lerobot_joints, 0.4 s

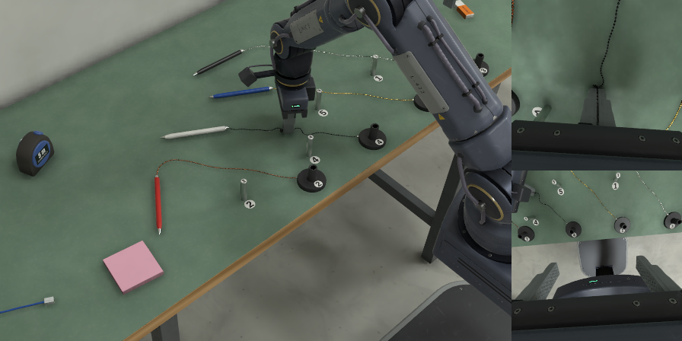R joints -54 28 -14 87 -8 79 44, 377 29 274, 0 0 -100, 0 -100 0, 110. L joints -4 46 -9 92 -19 44 68, 514 220 12, 0 0 -100, 83 -56 0, 1. Torso joints 534. Camera -206 965 1028, 49 -45 -74, -66 -75 2
{"right_j1.pos": -54.4, "right_j2.pos": 28.2, "right_j3.pos": -14.4, "right_j4.pos": 87.3, "right_j5.pos": -8.4, "right_j6.pos": 78.8, "right_j7.pos": 43.5, "right_grip.pos": 100, "left_j1.pos": -4.3, "left_j2.pos": 45.9, "left_j3.pos": -9.4, "left_j4.pos": 91.7, "left_j5.pos": -19.4, "left_j6.pos": 43.8, "left_j7.pos": 68.0, "left_grip.pos": 1, "t1.pos": 534.2}

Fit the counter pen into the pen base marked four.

{"right_j1.pos": -54.4, "right_j2.pos": 28.2, "right_j3.pos": -14.4, "right_j4.pos": 87.3, "right_j5.pos": -8.4, "right_j6.pos": 78.8, "right_j7.pos": 43.5, "right_grip.pos": 100, "left_j1.pos": -4.3, "left_j2.pos": 45.9, "left_j3.pos": -9.4, "left_j4.pos": 91.7, "left_j5.pos": -19.4, "left_j6.pos": 43.8, "left_j7.pos": 68.0, "left_grip.pos": 22, "t1.pos": 534.1}
